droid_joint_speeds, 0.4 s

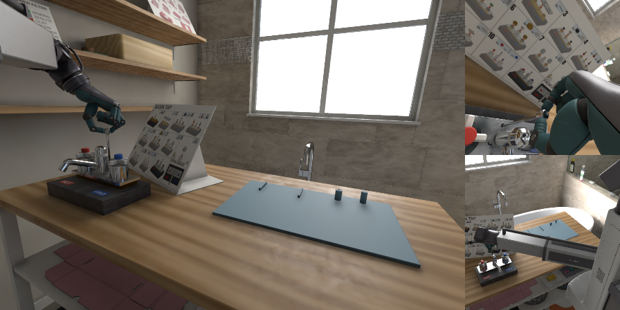R joints -54 93 226 -37 -92 71, 556 515 176, -9 -15 -99, 93 -37 -2, 0, tips 18 35 104, 19 60 104, 7 32 73, -8 29 66, -17 31 58. Torso joints 705. Base. Camera 201 -141 273, 83 52 -22, 54 -84 3

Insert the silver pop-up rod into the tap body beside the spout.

[0.00, -0.02, 0.001, 0.00, 0.01, 0.01, 1.00, 0.000, 0.000, 0.000, 0.000, 0.000, 0.000, 0.000, 0.000, 0.000, 0.000, 0.000, 0.000, 0.000, 0.000, 0.000, 0.000, 0.000, 0.000, 0.000]
